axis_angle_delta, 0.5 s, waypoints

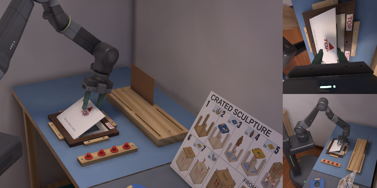R 432 -273 87, -24 20 -95, 72 -63 -31, 46. Base. Camera -983 -976 905, 85 30 -43, 34 -94 3

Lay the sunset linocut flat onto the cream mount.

position: 1.2 -0.9 -4.6; rotation: -0.62 -0.78 -0.09 0.3; gripper: 4.6
base: 0.0 0.0 0.0
